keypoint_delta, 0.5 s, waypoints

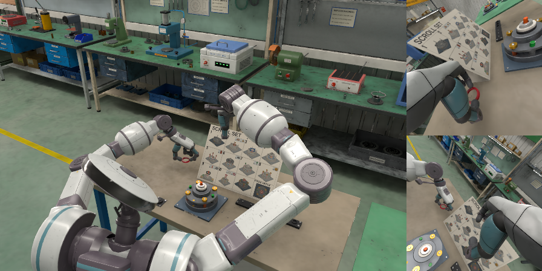R 90 747 1320, 0 100 0, -1 0 100, 30, tips 24 24 134, 25 93 136, 9 54 93. L -95 1030 1525, 1 100 1, -100 1 6, 23, tips 24 -28 134, 25 -88 135, 9 -55 79. Base. Camera 1104, 0 50 87, 100 0 0

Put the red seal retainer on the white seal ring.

R500500500500500495500500504t500500500i500500500m500500500 L537458386517500502484500490t500489497i502510497m500500500 B500500500
